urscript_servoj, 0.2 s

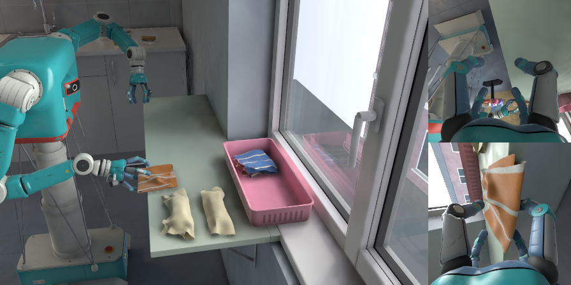R joints -24 16 -12 130 -9 -33 -114, 393 -292 12, 94 3 -34, -26 70 -67, 70, tips 0 -42 123, 41 0 123, 0 41 123, -41 0 123. L joints 75 81 -84 125 -81 54 87, 370 246 89, -1 -35 -94, 85 49 -19, 69, tips 0 41 123, 42 0 123, 0 -41 123, -41 0 123. Torso joints 388. Base. Camera 473 -1494 768, 12 88 -47, 99 -14 -1
servoj([-0.4104, 0.2803, -0.2055, 2.2768, -0.1643, -0.5819, -1.9887]) # right
rq_move(114) # right
set_thumb([0.000, -0.042, 0.123]) # right
set_index([0.041, 0.000, 0.123]) # right
set_middle([0.000, 0.041, 0.123]) # right
set_ring([-0.041, 0.000, 0.123]) # right
servoj([1.3136, 1.4050, -1.4673, 2.1804, -1.4130, 0.9485, 1.5163]) # left
rq_move(115) # left
set_thumb([0.000, 0.041, 0.123]) # left
set_index([0.042, 0.000, 0.123]) # left
set_middle([0.000, -0.041, 0.123]) # left
set_ring([-0.041, 0.000, 0.123]) # left
set_torso([0.388])
set_base([0.000, 0.000, 0.0000])

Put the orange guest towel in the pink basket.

rq_move(135) # right
set_thumb([0.000, -0.037, 0.123]) # right
set_index([0.036, 0.000, 0.123]) # right
set_middle([0.000, 0.036, 0.123]) # right
set_ring([-0.036, 0.000, 0.123]) # right
rq_move(114) # left
set_middle([0.000, -0.042, 0.123]) # left
set_ring([-0.042, 0.000, 0.123]) # left
set_base([0.000, 0.000, -0.0001])
